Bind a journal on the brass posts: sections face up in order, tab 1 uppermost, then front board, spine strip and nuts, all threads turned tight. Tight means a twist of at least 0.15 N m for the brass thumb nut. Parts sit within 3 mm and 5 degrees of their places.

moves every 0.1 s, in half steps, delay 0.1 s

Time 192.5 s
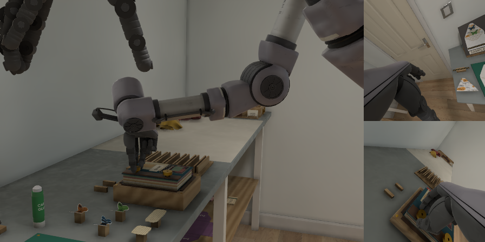C511 R470579509500600500508500600021t514526624i522563625m505560625r488542556l472540551e550522483 L476504349500600501598500521096t515512623i526395624m505394625r484394622l460398603e558510339

R498498500500392500500m500509500r500499505l500499504
R500500500500390500500t501498500m500506500r500499505l501498505
R500500500500392502500t501501500i500501500r500499506l500499505
R498500500498390502500t501503500r500499505l500499504
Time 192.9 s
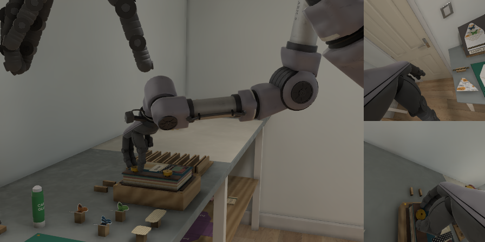C511 R470578509501600501434500575031t514522624i522568625m505569625r489541560l473538555e568524493 L476505349500600501598500521096t515512623i526395624m505394625r484394622l460398603e558510339

R498500498498390500500r500500504l500500503
R500500498498394500500
R500500498498392500500l500500501
R500500500498392500500r500500501
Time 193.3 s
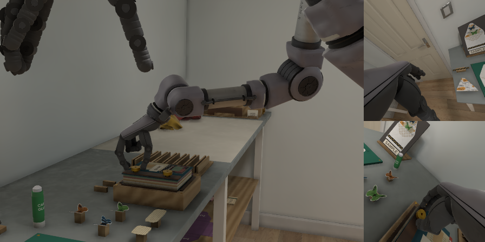C511 R470578508500600502400500505029t515525624i522569625m505569625r489540565l473538559e574520511 L476505349500600501598500521096t515512623i526395624m505394625r484394622l460398603e558510339

R500500500496392499500
R500500498496390497500
R500498498496392497500
R500496498496392497500
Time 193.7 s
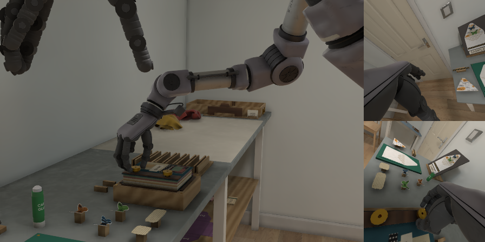C511 R470579508500600502427501431028t515525624i522569625m505569625r489540566l473537559e565511526 L476505349500600501598500521096t515512623i526395624m505394625r484394622l460398603e558510339

R500496500498388498500
R500498500498392498500
R502500498499390496500
R502500498499394494500
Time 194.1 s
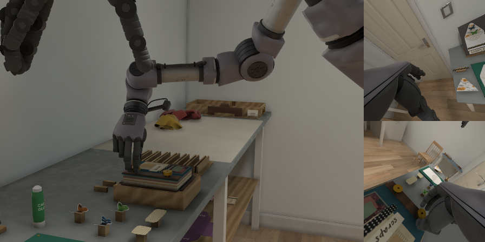C511 R470579508498600502498501400028t515525624i522569625m505569625r489540566l473537559e545509522 L476505349500600501598500521096t515512623i526395624m505394625r484394622l460398603e558510339

R503498496499416494500
R503498496501442496500
R504500499501470496500
hold
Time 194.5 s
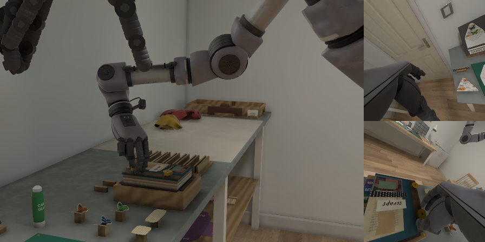C511 R470579508499600500553501415028t515525624i522569625m505569625r489540566l473537559e528507508 L476504349499600500598500521096t515512623i526395624m505394625r484394622l460398603e558510339

hold
R500500500
R500500500500500500500
hold
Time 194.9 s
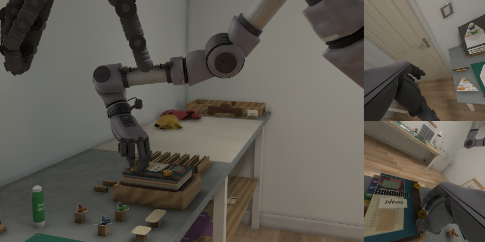C511 R471579508500600500560500420028t515525624i522569625m505569625r489540566l473537559e526506507 L476505349500600501598500521096t515512623i526395624m505394625r484394622l460398603e558510339

Rt500502500i500498500m500499500
R500500500500502500500t500505500i500495500m500496500
hold
R500500500500502500500t500500499i500495500m500496500
R500500500500504500500t500499500i500495500m500496500
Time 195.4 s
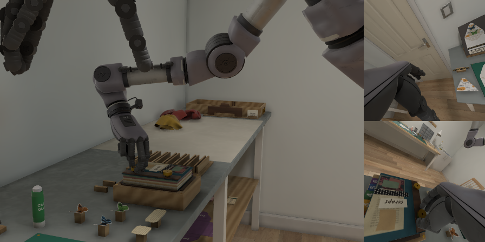C511 R471579508500600500560500420022t515527625i522564625m505565625r489540566l473537559e526506507 L476505349500600501598500521096t515512623i526395624m505394625r484394622l460398603e558510339

R500502500500506500500i500495500m500496500
R500500500500510500500i500499500m500496500
R500500500500522500500m500495500
R498500500500538500500m500495500
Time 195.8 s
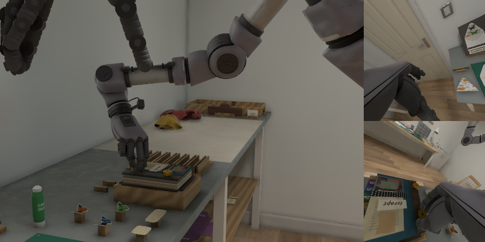C511 R471579508500600500554500416021t515526625i522562626m505561625r489540566l473537559e527507508 L476505349500600501598500521096t515512623i526395624m505394625r484394622l460398603e558510339

R498500500500568500500t500503500i500497500m500500499
R498500502500594502500t501509498i500495498m500498498r500500499l500500499
R502500502500606502500t501514497i499492498m500497498r500500497l500500497
R500500500500608502500t502516496i499491497m500493498
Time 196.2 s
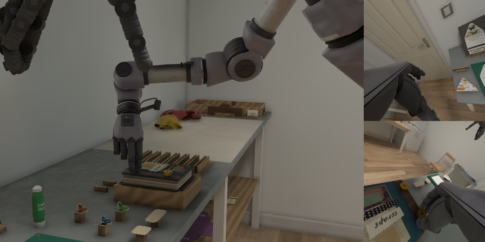C511 R470579508500600501502501400018t514527625i522561626m505560625r489540566l473537559e539509518 L476504349500600501598500521096t515512623i526395624m505394625r484394622l460398603e558510339

R500500500498608502500t503514496r500500497
R500500500498608502500t503515496i499491497r500500497l500500498
R500500500500610502500m500494497l500500498
R498500500499610504500r500500497l500500498
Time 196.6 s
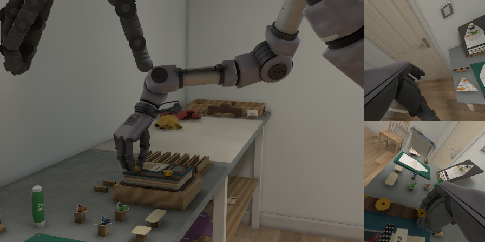C511 R470579508501600501439502421016t514529624i522561626m505559625r489540562l473537556e560510527 L476505349500600501598500521096t515512623i526395624m505394625r484394622l460398603e558510339

R498500500499608504500r500500497l500501498
R498500500502608502500
R500500500502610502500i499491497m500495498r500501497l500501498
R500500500502612502500
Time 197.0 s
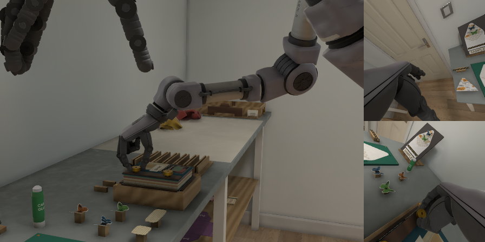C511 R470579508501600500401501488016t514528624i522561626m505558624r489540559l473538554e573518516 L476505349500600501598500521096t515512623i526395624m505394625r484394622l460398603e558510339

R500500500502608502500
R498500500504608501500t503515496r500501499l500501499
R498500500504610501500
R500500500502610500500
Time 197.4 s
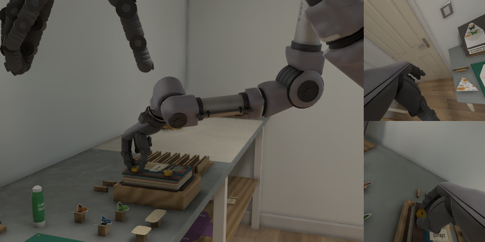C511 R470579509500600500429500570016t514528624i522561625m505558625r488542557l472539552e571524497 L476505349500600501598500521096t515512623i526395624m505394625r484394622l460398603e558510339

R500498500502610500500
R500500500502610498500
R500500500502610498500
R500498500500604498500
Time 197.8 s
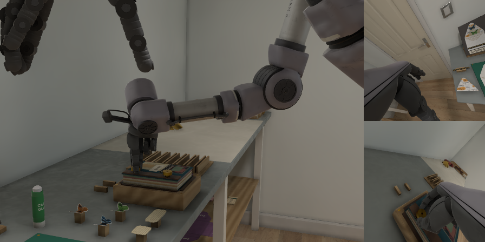C511 R470579509499600500502500600016t514528624i522561625m505558625r488542556l472540552e555523484 L476505349500600500598500521096t515512623i526395624m505394625r484394622l460398603e558510339

R500498500500584498500
R500498502502558498500
R500498502502532498500
hold
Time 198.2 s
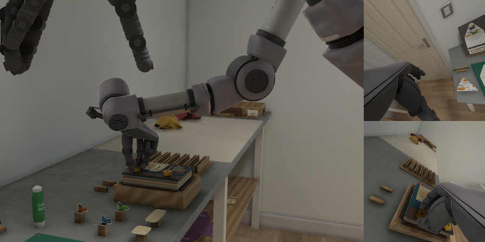C511 R471579508499600501553500585016t514528624i522561625m505558625r488542556l472540552e539518482 L476504349500600501598500521096t515512623i526395624m505394625r484394622l460398603e558510339

hold
R500498502500498500500t503512497i499493498m500497499r500501500l500501499
R500498502500492500500t501504499i500498499m500499499l500500499
R497498504500480500500t500499500i500501500m500501500r500499500l500499500
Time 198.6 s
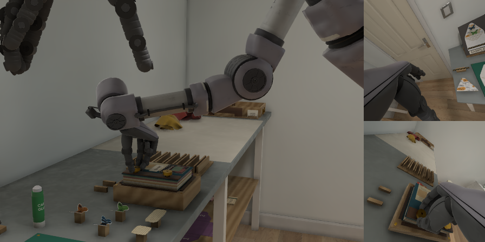C511 R471579508500600500553500585017t514528625i522561626m505558625r488542556l472540551e537518482 L476505349500600501598500521096t515512623i526395624m505394625r484394622l460398603e558510339

R497498504500462500500r500499500l500499501
R498498502500434500500i500501500m500501500
R500498500500408500500t500500499i500501500m500501500
R500498498500396500500t500498500i500503500m500503500
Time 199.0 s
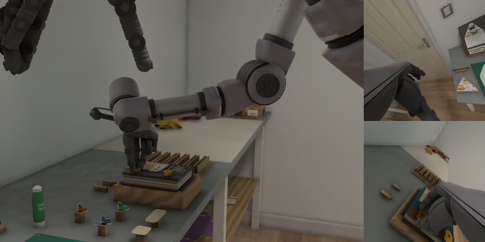C511 R470579509500600500518500598020t514526625i522562626m505560625r488542556l472539552e545521482 L476504349500600501598500521096t515512623i526395624m505394625r484394622l460398603e558510339

R498496500500392500500t500495500i501506500m500508500r500499503l500500502
R498498500500392500500t500496500m500508500r500499505l500499505
R500500500500392500500t500499500r500498506
R500500498500390502500t500502500m500502500r500499506l500499505
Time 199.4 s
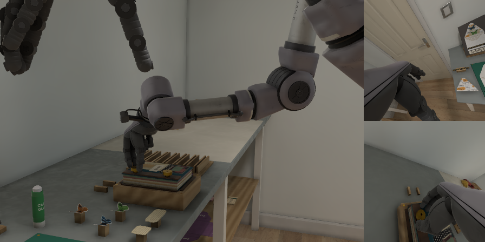C511 R470578509501600500451500587030t514522625i522567625m505567625r488541559l473539554e564524489 L476505349500600501598500521096t515512623i526395624m505394625r484394622l460398603e558510339

R498500500500390502500t501503500r500500505
R498500500498392500500
R498500498498392500500l500500501
R500500498498392500500t500501500
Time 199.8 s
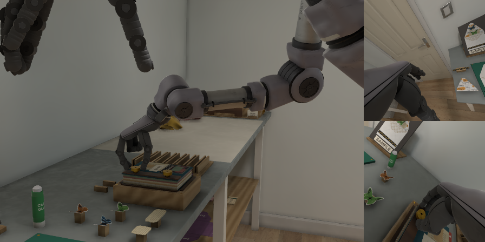C511 R470578508501600502401500514029t515524624i522568626m505569625r489540565l473538559e574521506 L476505349500600501598500521096t515512623i526395624m505394625r484394622l460398603e558510339

R500500498496394499500
R500498500496394499500
R500498500498390498500
R500498498498390498500
